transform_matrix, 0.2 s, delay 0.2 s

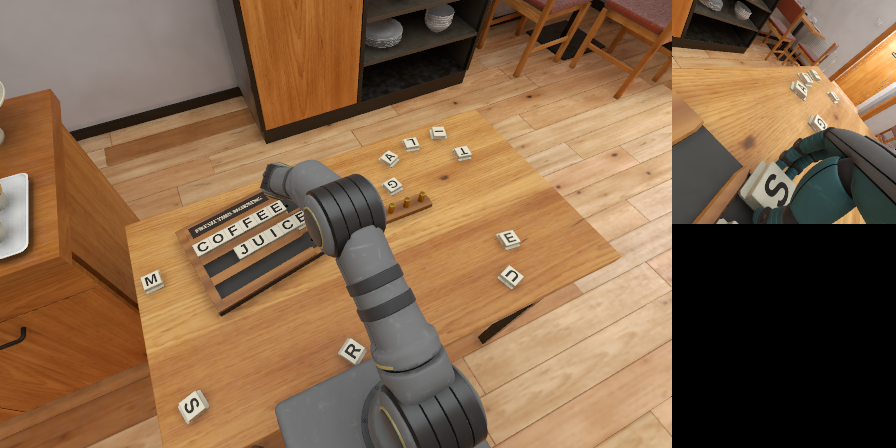R 577 -68 34, 1 0 -100, 18 -98 0, 35, tips 13 15 104, 20 63 106, 6 63 105. Base. Camera 62 129 794, 50 -23 -84, -42 -91 0
matrix: 0.983 0.183 0.015 0.577 0.183 -0.983 0.002 -0.068 0.015 0.001 -1.000 0.034; gripper: 0.035; thumb: 0.013 0.015 0.104; index: 0.020 0.063 0.106; middle: 0.006 0.063 0.105
base: 0.000 0.000 0.000

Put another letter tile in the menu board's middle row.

matrix: 0.983 0.182 0.017 0.568 0.182 -0.983 0.002 -0.024 0.017 0.001 -1.000 0.032; gripper: 0.020; thumb: 0.015 0.030 0.102; index: 0.020 0.054 0.104; middle: 0.005 0.056 0.104
